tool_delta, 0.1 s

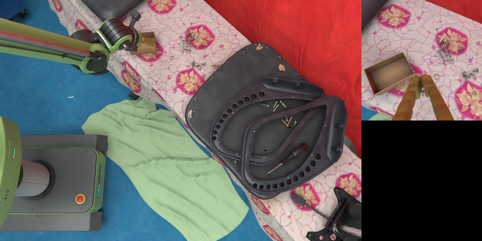R -150 948 588, 28 86 42, 95 -20 -22, 0. Camera 1103, -3 96 27, 100 3 0

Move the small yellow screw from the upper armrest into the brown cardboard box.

R518461530497497491500
